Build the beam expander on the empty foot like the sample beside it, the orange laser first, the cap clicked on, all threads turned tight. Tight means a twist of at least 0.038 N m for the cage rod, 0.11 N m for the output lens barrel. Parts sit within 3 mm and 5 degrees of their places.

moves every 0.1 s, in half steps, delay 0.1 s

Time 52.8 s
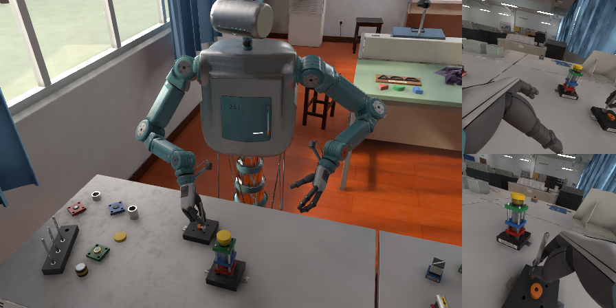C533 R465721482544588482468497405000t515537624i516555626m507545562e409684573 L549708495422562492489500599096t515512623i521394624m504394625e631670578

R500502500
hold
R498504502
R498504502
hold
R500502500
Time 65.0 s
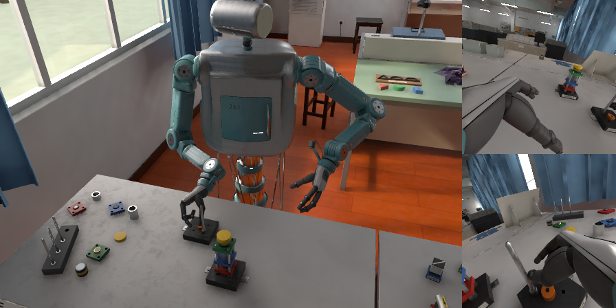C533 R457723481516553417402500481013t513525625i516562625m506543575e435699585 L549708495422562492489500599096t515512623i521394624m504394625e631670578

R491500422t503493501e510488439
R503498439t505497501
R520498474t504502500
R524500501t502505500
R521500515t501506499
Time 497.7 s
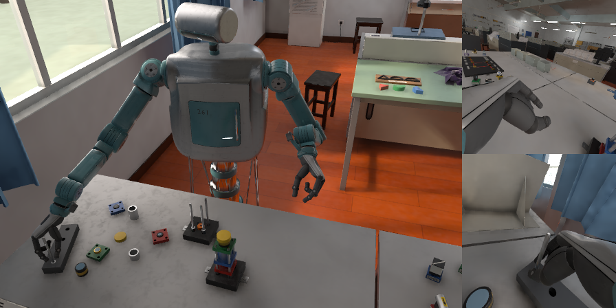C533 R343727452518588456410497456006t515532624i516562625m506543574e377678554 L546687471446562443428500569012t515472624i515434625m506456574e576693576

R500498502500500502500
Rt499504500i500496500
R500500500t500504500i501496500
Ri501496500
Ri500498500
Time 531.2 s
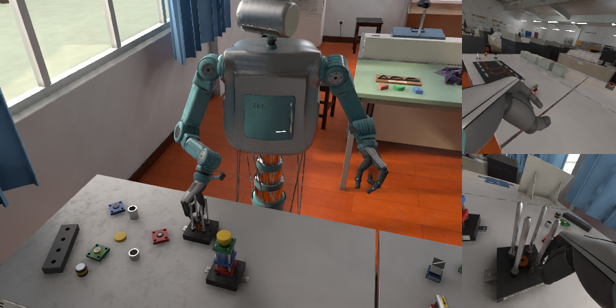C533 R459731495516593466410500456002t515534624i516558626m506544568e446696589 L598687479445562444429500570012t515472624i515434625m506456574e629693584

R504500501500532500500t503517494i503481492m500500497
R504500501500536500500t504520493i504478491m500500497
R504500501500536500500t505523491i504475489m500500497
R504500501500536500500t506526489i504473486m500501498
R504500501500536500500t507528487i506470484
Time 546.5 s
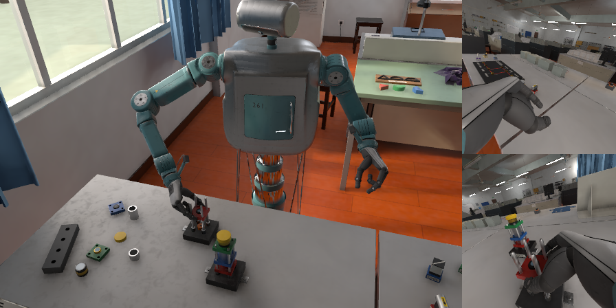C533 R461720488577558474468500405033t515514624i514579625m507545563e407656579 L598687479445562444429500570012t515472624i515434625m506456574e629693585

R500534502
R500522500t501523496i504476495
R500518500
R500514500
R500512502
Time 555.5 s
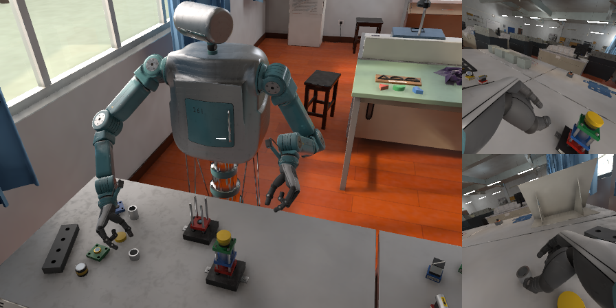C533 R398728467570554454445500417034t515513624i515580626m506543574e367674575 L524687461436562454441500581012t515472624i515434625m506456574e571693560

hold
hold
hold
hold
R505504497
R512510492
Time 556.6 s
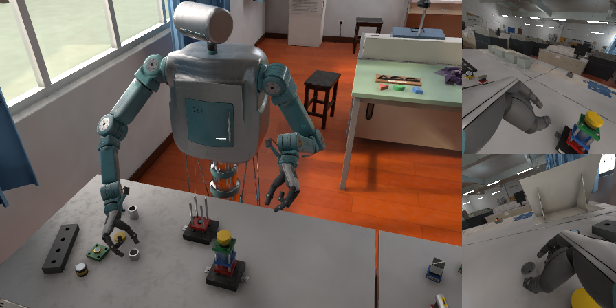C533 R403733464570554453444500417034t515513624i515580626m506544574e372677571 L524687461436562454441500581012t515472624i515434625m506456574e571693560

R514514491
R512512492
R510508492
R505506495
hold
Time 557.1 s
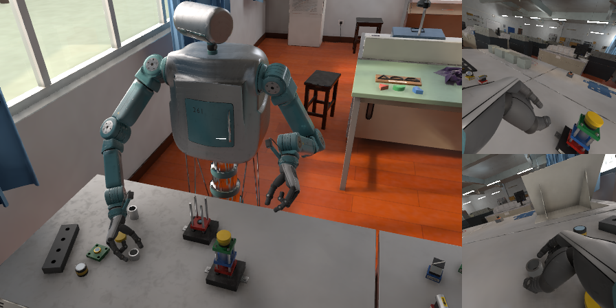C533 R406736462570554453444500417034t515513624i515580626m506544574e376678567 L524687461436562454441500581012t515472624i515434625m506456574e571693560

hold
R500500500t500504500i500497500
Rt500506500i500495500
Rt500506500i500495500
Rt500505500i500494500
Rt500504500i500494500
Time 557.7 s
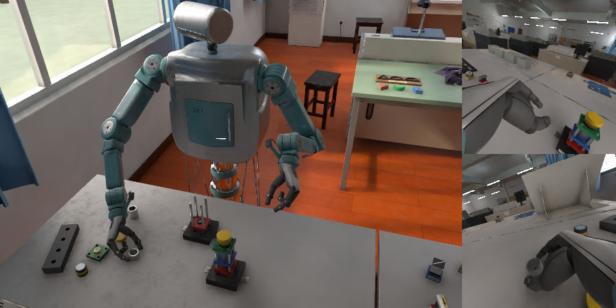C533 R406736462570554453444500417026t515518624i515575626m506543574e376678567 L524687461436562454441500581012t515472624i515434625m506456574e571693560

Rt500504500i500494500
Rt500504500i500494500
Rt500504500i500494500
Rt500504500i500494500
Rt500503499i501495499
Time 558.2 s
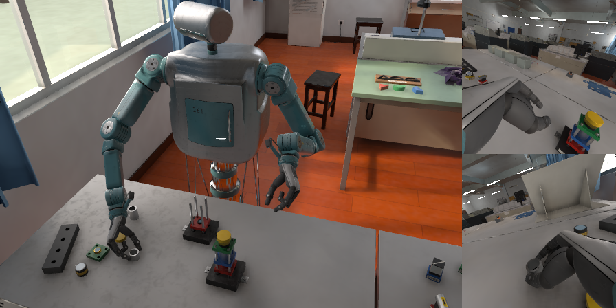C533 R406736462570554453444500417018t515523625i515568626m506543574e376678567 L524687461436562454441500581012t515472624i515434625m506456574e571693560

Rt500510498i501490497m500500497
Rt501516496i502485495
R500498500t501517496m500500497
R502490500t501518496i502485496m500500497
R500480500m500500497
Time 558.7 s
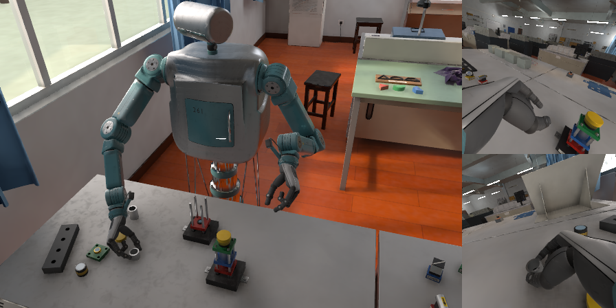C533 R406735461570554453444500417017t515523624i515566625m507544571e376678568 L524687461436562454441500581012t515472624i515434625m506456574e571693560

R500466500m500500497
R500456500m500500497
R500462502
R498472500i503484495m500500497
R498486500
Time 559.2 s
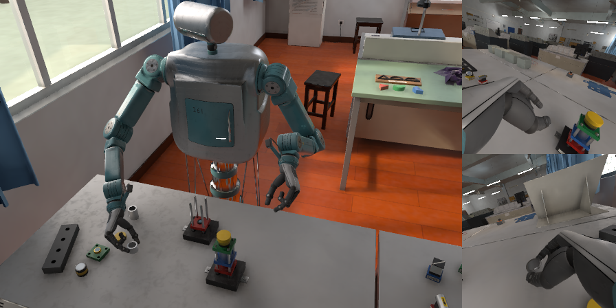C533 R406727462569555453444500417016t515524624i515567625m507544567e376681573 L524687461436562454441500581012t515472624i515434625m506456574e571693560

R500494500m500500497
hold
hold
Rt502516496m500501499
hold
hold
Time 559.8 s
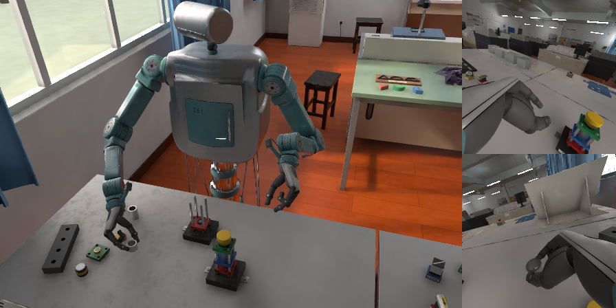C533 R406726462570554453444500417017t515524624i516566625m507544563e376681573 L524687461436562454441500581012t515472624i515434625m506456574e571693560

hold
hold
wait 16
R504492501
R507484504500498500500
R517470508500496500500
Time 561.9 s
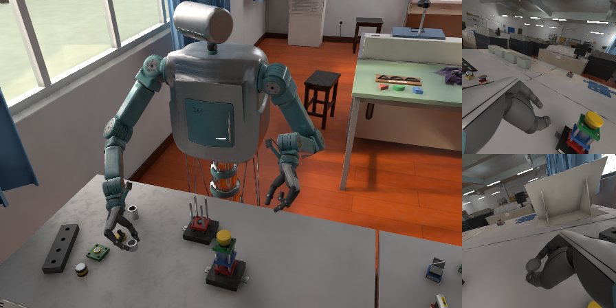C533 R407725462570554453444500417017t515524624i516566625m507545563e376682574 L524687461436562454441500581012t515472624i515434625m506456574e571693560

R522456511500496500500
R531440515500494500500
R539428519500492500500
R550420523500492500500
R559420528500492498500
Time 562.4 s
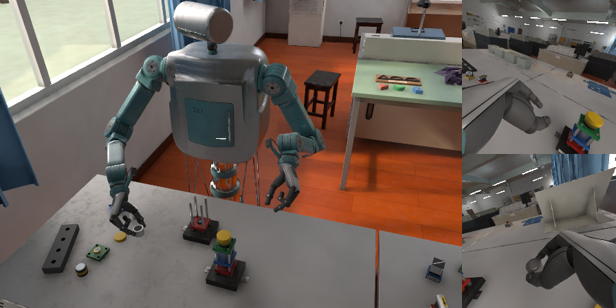C533 R415710466572555457449500414017t515524624i516566625m507545563e375683578 L524687461436562454441500581012t515472624i515434625m506456574e571693560

R565428529500490498500
R569438532500490500500
R572452535498490500500
R574464535498492500500
R578480536500492500500
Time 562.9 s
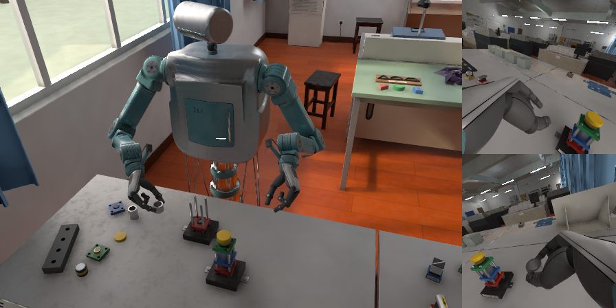C533 R434693475575554463456499410017t516524624i516566625m507545563e379686579 L524687461436562454441500581012t515472624i515434625m506456574e571693560

R584490537500492498500
R583498539500492498500e534522502
R582500539500492500500
R569500532500492500500
R556500527
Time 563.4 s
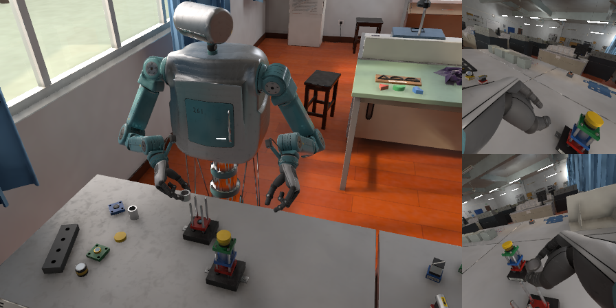C533 R455692485578554468462500407017t516524624i516566625m507545563e389692580 L524687461436562454441500581012t515472624i515434625m506456574e571693560

R537506518500496500500
R524512512
R511516505500498500500
R504516501
R500512500
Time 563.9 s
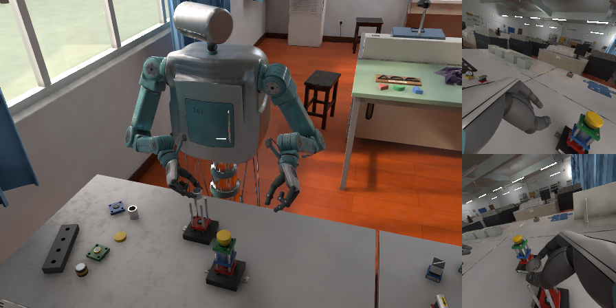C533 R461695488578554470464500407017t516524624i516566625m507545563e392695582 L524687461436562454441500581012t515472624i515434625m506456574e571693560

hold
hold
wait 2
R500508502
R500518502
R500528502
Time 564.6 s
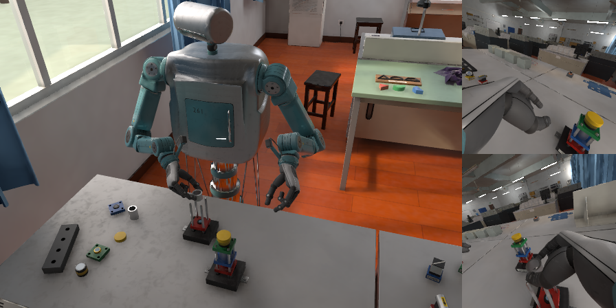C533 R461697488579554470464500407017t516524624i516566625m507545563e392695583 L524687461436562454441500581012t515472624i515434625m506456574e571693560

R500534502500502500500
R500546500t503517496i502485496
R500556500
R500562500
R500564502e502502511
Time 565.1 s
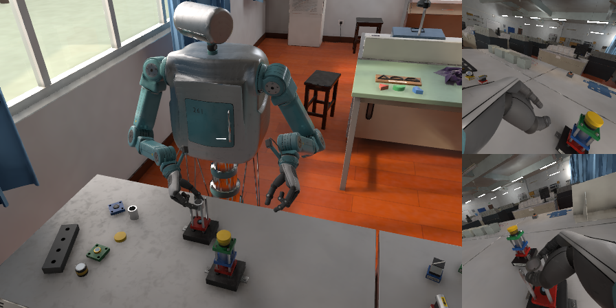C533 R461710488578554469463500407017t517524625i516567625m507545563e394697587 L524687461436562454441500581012t515472624i515434625m506456574e571693560

R500556502e502502509
R498548502
R500536502
R500524502t500516496
R500516502
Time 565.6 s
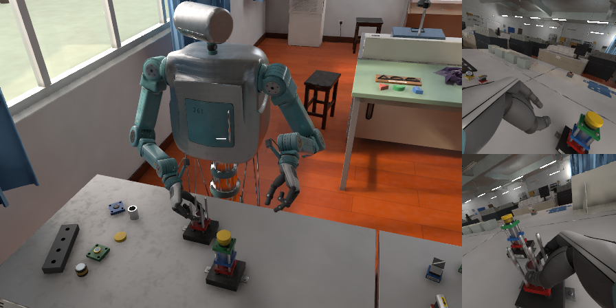C533 R461720488578554469464500407017t517524625i516567626m507545563e395697589 L524687461436562454441500581012t515472624i515434625m506456574e571693560

R500514502
R500514502
R500512502
hold
R500504502
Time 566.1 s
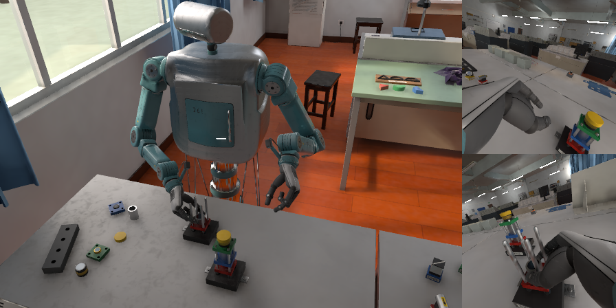C533 R461723488578554469463500407017t517524624i516567626m507545563e396698589 L524687461436562454441500581012t515472624i515434625m506456574e571693560

hold
hold
R500502502502500500500
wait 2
Rt500512497i501488497
Rt500504499i500496499
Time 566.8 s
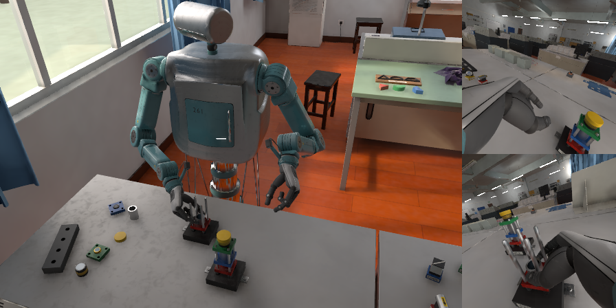C533 R461723488578554470464500407017t516524624i516567626m507545563e396698589 L524687461436562454441500581012t515472624i515434625m506456574e571693560

Rt500499500i500501500
Rt500498500
R498500500t500498500i500501500
Rt500498500i500501500
Rt500495500i500506500m500500502
Rt500492500i500510500m500499506
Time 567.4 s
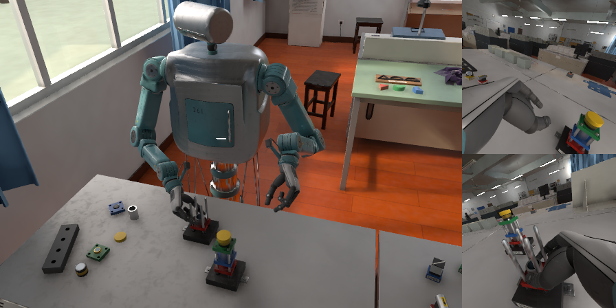C533 R461723489578554470464501407022t516521624i515571626m507545563e396698589 L524687461436562454441500581012t515472624i515434625m506456574e571693560

Rt499494500i500508500
Rm500500506
Rm500500506
hold
hold
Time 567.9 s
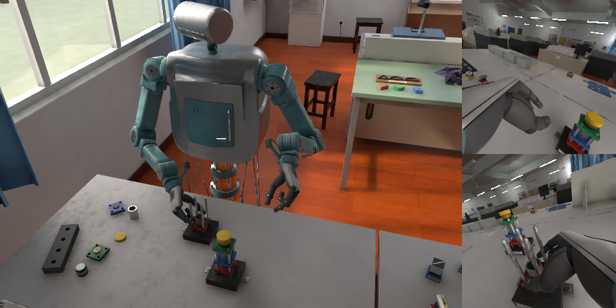C533 R461723488578554470463500407031t515515624i515579626m507544572e396698589 L524687461436562454441500581012t515472624i515434625m506456574e571693560

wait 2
Rm499500501
R500498500
R500490500
R500478500
R500458500
R500442500
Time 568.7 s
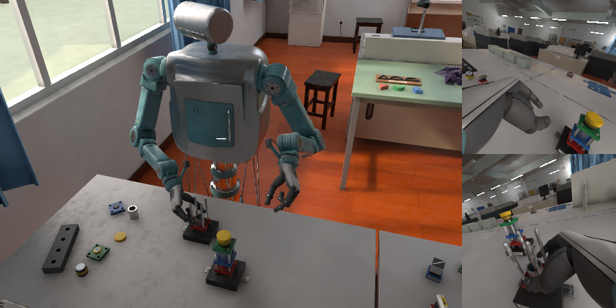C533 R461720489578554470463500407032t515515624i515579626m506544574e395697588 L524687461436562454441500581012t515472624i515434625m506456574e571693560

R500430500
R500428500
R500428500
R500434500e489490477
R502452500
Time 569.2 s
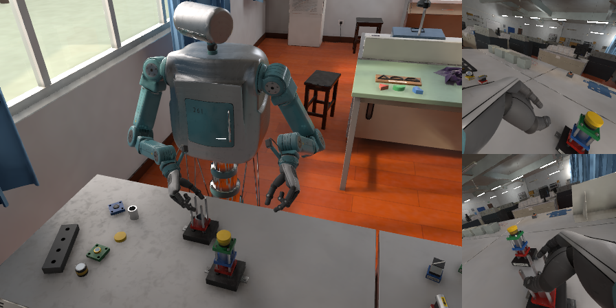C533 R461702489578554469463500407032t515515624i515579626m506544574e393696584 L524687461436562454441500581012t515472624i515434625m506456574e571693560

R500472500
R500486500
R500494500
hold
hold
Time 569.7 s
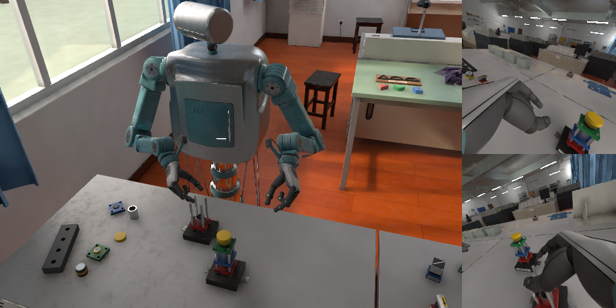C533 R461696489578554470463500407032t515515624i515579626m506544574e392695583 L524687461436562454441500581012t515472624i515434625m506456574e571693560

hold
R493498494500502500500t500495500i500505500
R485496486500504500500t500489500i500511500
R466492478500508500500t500488500i500512500
R448488476500512502500t500491500
R428488484500514502500
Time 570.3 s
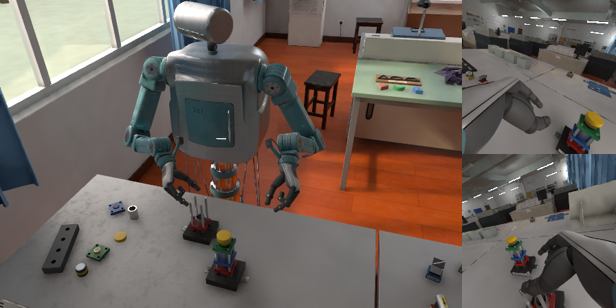C533 R454695484576555465458500409049t515504625i515591626m506544574e391694582 L524687461436562454441500581012t515472624i515434625m506456574e571693560

R413490497500518502500
R403492513502520502500e454486541
R398494526502520502500e449482552
R400496535502520502500e449480562
R403500542502518500500
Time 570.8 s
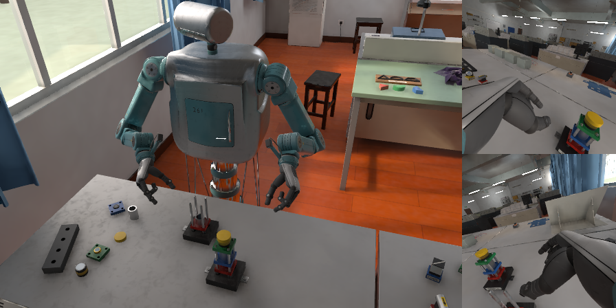C533 R431693487569556454445500417051t515502624i515591626m506544574e381691589 L524687461436561454441500581012t515472624i515434625m506456574e571693560

R404502546500518500500
R407508549500518502500
R411516552502520502500
R414522555502520500500
R418532557502520500500
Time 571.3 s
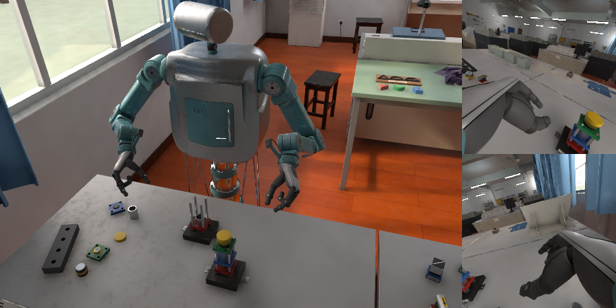C533 R404696501559557443430500428051t515502624i515591626m506544574e370683614 L524687461436561454441500581012t515472624i515434625m506456574e571693560

R421540558502520502500e496472581
R427550560502520502500
R432556559502520502500
R437562560502520502500
R444568559502520502500
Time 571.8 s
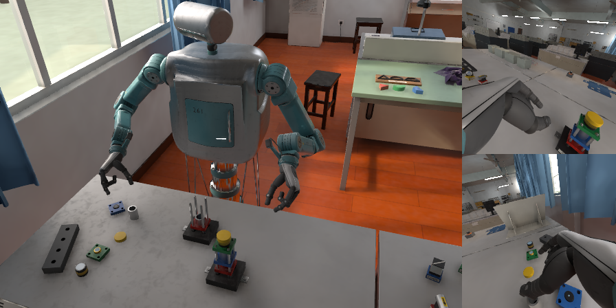C533 R386707515548559435420500441051t515502624i515591626m506544574e372678631 L524687461436562454441500581012t515472624i515434625m506456574e571693560

R450572559502518500500
R455574555502518500500
R462566549502516500500
R472556541500514500500
R482538527500510502500
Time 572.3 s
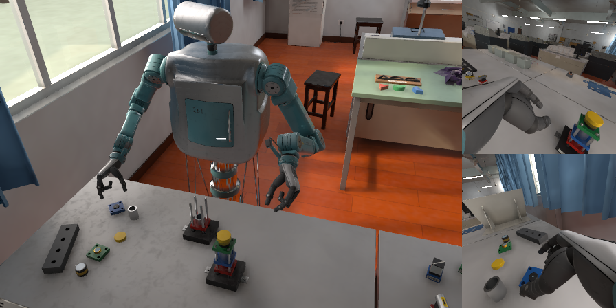C533 R373726530536560428411500455051t515502625i515591626m506544574e387680645 L524687461436562454441500581012t515472624i515434625m506456574e571693560

R488524516
R492510507
hold
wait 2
R500500500
hold
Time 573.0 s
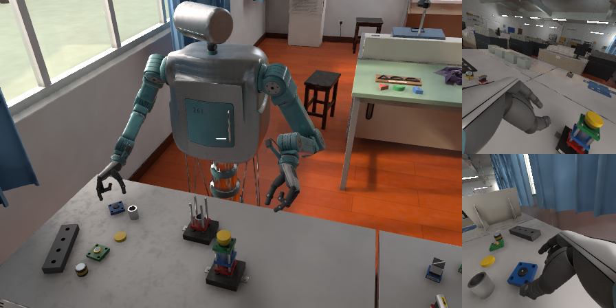C533 R371729532534560428410499457051t515502625i515591626m506544574e389681645 L524687461436562454441500581012t515472624i515434625m506456574e571693560

hold
R503506495
R507512489
R509520479502500498500
R512524476
R509522477
R508518481
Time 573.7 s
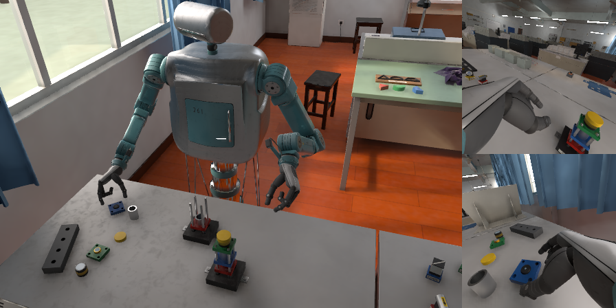C533 R373734528535560428410500457051t515502624i515591626m506544574e391686641 L524687461436562454441500581012t515472624i515434625m506456574e571693560

R507514485
R507514485
R507514489
R505510489
R503506495
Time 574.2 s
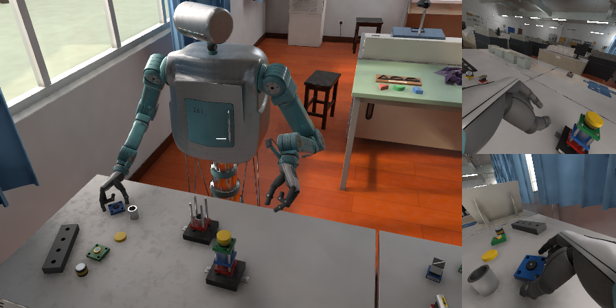C533 R375738524535560428410500456051t515502624i515591626m506544574e393689637 L524687461436562454441500581012t515472624i515434625m506456574e571693560

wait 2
Rt500502500i500499500
Rt500504500i500497500
Rt500504500
Rt500504500i500497500
Rt500504500i500497500
Rt500504500
Rt500504500i500497500
Rt500504500i500497500
Rt500504500i500497500
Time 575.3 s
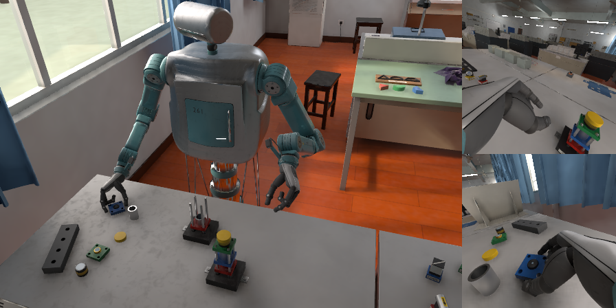C533 R375738523535560428410500457040t515510624i516585626m506544574e393689637 L524687461436562454441500581012t515472624i515434625m506456574e571693560

Ri500497500
Rt500503500i500496500
Rt500503500
Rt500503500i499496500
Ri500497500
Rt501511499i501488499m501500497
Rt502520497i502481497
R500498500t502522496i502479496m500500497
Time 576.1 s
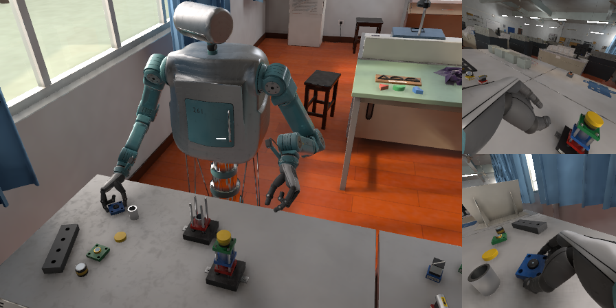C533 R375738523535560428410500457033t515514624i515580626m506544573e393689637 L524687461436562454441500581012t515472624i515434625m506456574e571693560

R500490500t502524495i502477495m500500497
R500478500m500500497
R500464500m500500497e481484510
R500456500m500500497
R500462500
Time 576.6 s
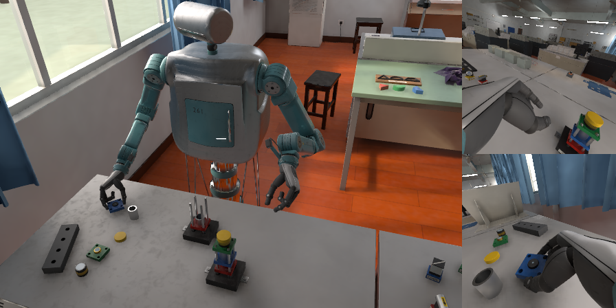C533 R375733523535560428410500456032t515515624i515580625m506544568e390686638 L524687461436561454441500581012t515472624i515434625m506456574e571693560

R500472500m500500497
R500484500
Rt501523496m500500497
R500498500
hold
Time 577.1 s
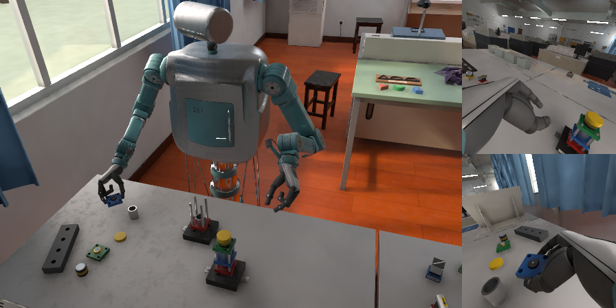C533 R375728523535560428410500457032t515515624i515580625m506544565e389685639 L524687461436562454441500581012t515472624i515434625m506456574e571693560

Rm500501498
hold
hold
R503494497
R506488491500498500500
R514476483500494500500
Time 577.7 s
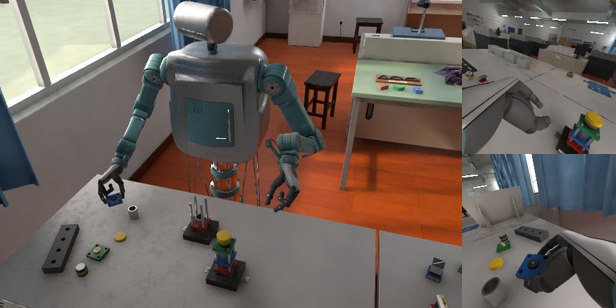C533 R376727523535560428410500456033t514515624i515579625m506545562e389685639 L524687461436562454441500581012t515472624i515434625m506456574e571693560

R520466474500492500500
R528452465500490500500
R536442457500488500500
R544432450500486500500
R549430445500484500500e455498443
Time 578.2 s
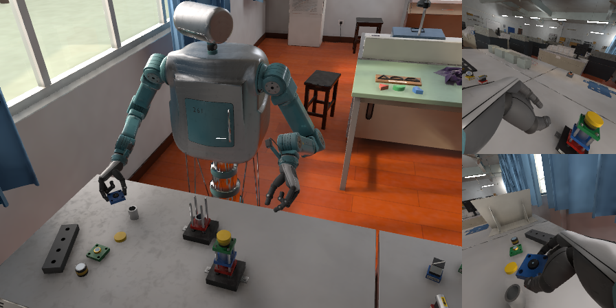C533 R383715514541561432414500449033t514515624i515579625m506545562e381685631 L524687461436562454441500581012t515472624i515434625m506456574e571693560

R556432443500482500500e458498433
R560436444498480500500e467502427
R563442446498480500500
R567450449500480500500
R568462454500480500500t503524496
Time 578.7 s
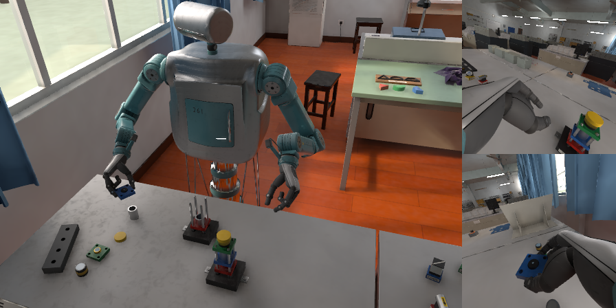C533 R399699500552560439424500435033t514515624i515579625m506545562e374686612 L524687461436562454441500581012t515472624i515434625m506456574e571693560

R567474458500480500500
R572486463500478498500
R579494466500478498500
R589498469498478500500e523512444
R596500472498476500500
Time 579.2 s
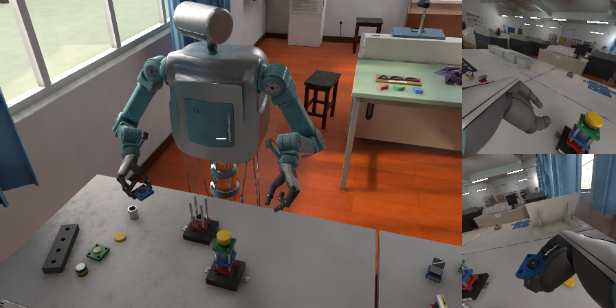C533 R419694490563560451438501422033t515515624i515579625m506545562e378690595 L524687461436562454441500581012t515472624i515434625m506456574e571693560

R597500481500476500500
R595500488500476500500
R593498498500478500500
R589498504500480500500
R581500506500482500500
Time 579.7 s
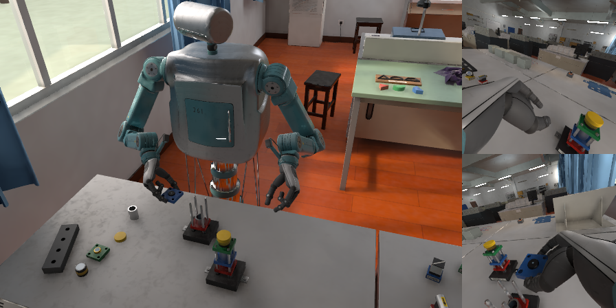C533 R443694487571560463454500411033t515515624i515579625m506545562e385692586 L524687461436562454441500581012t515472624i515434625m506456574e571693560

R570502505500484500500e524504477
R554506506500488500500e518502484
R540510505500492498500e514504491
R524514503500494498500
R510514500
